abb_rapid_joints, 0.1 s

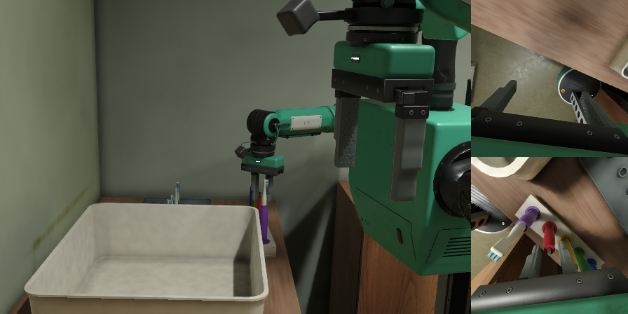R joints 98 115 -97 143 -92 93 -17, 256 -465 143, -1 0 -100, 70 -71 -1, 29. L joints 166 68 -134 97 118 -115 25, 432 488 473, 0 0 -100, 0 -100 0, 110. Torso joints 598. Base. Camera 685 968 606, -23 -95 -23, -97 23 2
T_ROB_R: MoveAbsJ [98.0,115.1,-97.2,143.0,-91.8,93.2,-16.5], vmax, fine, tool0;
T_ROB_R: g_MoveTo 29.0;
T_ROB_L: MoveAbsJ [166.1,67.5,-134.2,97.2,118.2,-115.2,25.4], vmax, fine, tool0;
T_ROB_L: g_MoveTo 110.0;
Set_torso [598.2];
Set_base [0.0,0.0,0.0];

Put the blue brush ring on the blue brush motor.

T_ROB_R: MoveAbsJ [99.3,114.8,-91.8,142.5,-87.0,97.3,-16.8], vmax, fine, tool0;
Set_base [-0.1,0.0,0.0];
